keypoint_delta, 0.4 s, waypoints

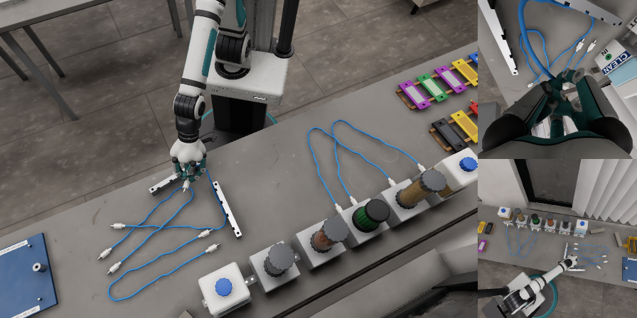R -161 940 385, -10 86 -50, -18 -51 -84, 22, tips 0 25 107, 10 -2 143, -15 -18 79, 4 -7 126, -9 -2 144. Base. Camera 1097, 0 90 43, 100 0 0

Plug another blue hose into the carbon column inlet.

R564515488519504507537497492t500503493i488501493m503502514r508491484l514501491 B500500500
